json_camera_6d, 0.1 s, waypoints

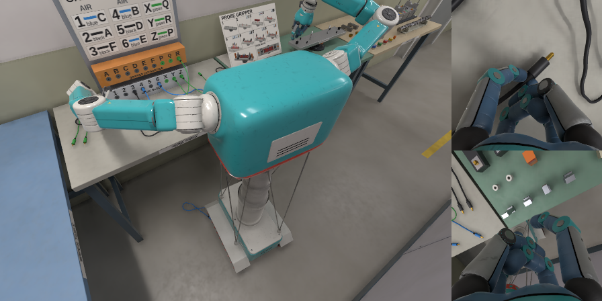R 341 -559 1065, -16 50 85, 71 66 -25, 0, tips 0 18 96, 15 0 123, 0 -16 68, -15 0 123. L -503 -166 1061, 41 34 85, 73 -67 -9, 0, tips 0 -17 96, 9 0 121, 0 16 68, -8 0 121. Base. Camera 1597, 1 -62 -78
{"right": {"position": [0.341, -0.559, 1.065], "rotation": [0.687, -0.561, 0.462, 0.709, 0.658, -0.255], "gripper": 0.000, "thumb": [0.000, 0.018, 0.096], "index": [0.015, 0.000, 0.123], "middle": [0.000, -0.016, 0.068], "ring": [-0.015, 0.000, 0.123]}, "left": {"position": [-0.503, -0.166, 1.061], "rotation": [-0.543, -0.657, 0.523, 0.733, -0.675, -0.088], "gripper": 0.000, "thumb": [0.000, -0.017, 0.096], "index": [0.009, 0.000, 0.121], "middle": [0.000, 0.016, 0.068], "ring": [-0.008, 0.000, 0.121]}, "base": [0.000, 0.000, 0.000]}

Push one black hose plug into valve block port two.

{"right": {"position": [0.340, -0.558, 1.066], "rotation": [0.687, -0.561, 0.462, 0.709, 0.658, -0.255], "gripper": 0.000, "thumb": [0.000, 0.023, 0.084], "index": [0.015, 0.000, 0.123], "middle": [0.000, -0.016, 0.075], "ring": [-0.015, 0.000, 0.123]}, "left": {"position": [-0.505, -0.168, 1.058], "rotation": [-0.542, -0.658, 0.523, 0.733, -0.674, -0.088], "gripper": 0.000, "thumb": [0.000, -0.024, 0.085], "index": [-0.003, 0.000, 0.114], "middle": [0.000, 0.017, 0.076], "ring": [0.004, 0.000, 0.114]}, "base": [0.000, 0.000, 0.001]}
